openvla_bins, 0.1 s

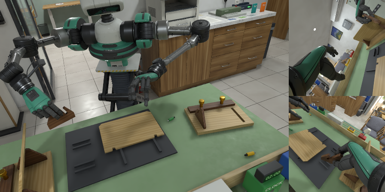R -344 71 792, 34 65 68, 63 38 -68, 5, tips 15 36 124, 23 55 125, 7 56 125, -11 42 56, -22 41 51. L -20 16 801, -10 95 -30, 58 30 76, 77, tips 15 -1 125, 24 -92 125, 6 -92 125, -10 -40 66, -21 -39 60. Base. Camera 665, -8 -83 -55

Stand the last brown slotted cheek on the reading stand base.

128 128 128 128 128 128 0 128 128 128 128 128 128 128 128 128 128 128 128 128 128 128 128 128 128 128 128 128 204 128 128 128 128 128 128 128 128 128 128 128 128 128 128 128 128 128 128
